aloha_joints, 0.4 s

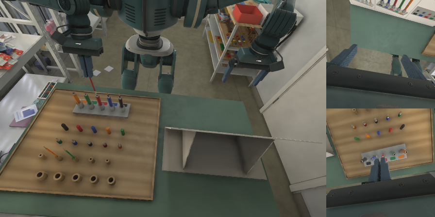R joints 108 47 -95 120 -92 86 -108, 437 -162 1035, 30 0 -95, 1 -100 0, 3. L joints -18 117 18 107 115 -81 24, 393 396 1043, 0 0 -100, 0 -100 0, 110. Torso joints 379. Base. Camera 842 98 1420, -60 3 -80, -7 99 9
[-0.314, 2.050, 0.322, 1.872, 2.001, -1.415, 0.420, 1.00, 1.885, 0.817, -1.655, 2.086, -1.600, 1.503, -1.885, 0.03, 0.379, 0.000, 0.000, 0.000]

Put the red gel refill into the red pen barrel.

[-0.314, 2.050, 0.322, 1.873, 2.000, -1.415, 0.421, 1.00, 1.878, 0.823, -1.657, 2.099, -1.603, 1.502, -1.877, 0.00, 0.379, 0.000, 0.000, 0.000]
